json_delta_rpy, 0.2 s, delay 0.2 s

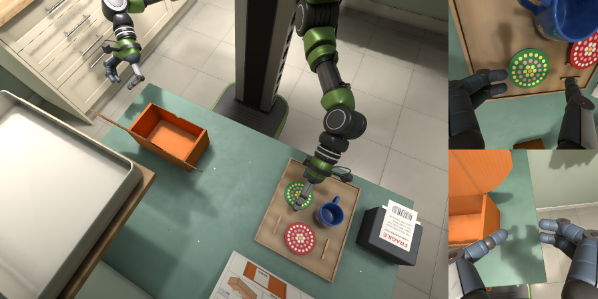R 501 -255 151, 71 -3 -71, -3 -100 1, 45, tips 0 -32 129, 12 31 131, -12 30 130. L 505 419 51, 22 2 -98, 98 -3 22, 93, tips 0 80 144, 12 -31 130, -12 -31 130. Base. Camera 765 316 753, -33 -23 -91, -48 88 -5

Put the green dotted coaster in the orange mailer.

{"right": {"position": {"x": -0.1, "y": 0.5, "z": 0.4}, "rotation": {"roll": 0.3, "pitch": -0.2, "yaw": 0.0}}, "left": {"position": {"x": -0.4, "y": -0.4, "z": -11.8}, "rotation": {"roll": 0.1, "pitch": 0.5, "yaw": 0.0}}}
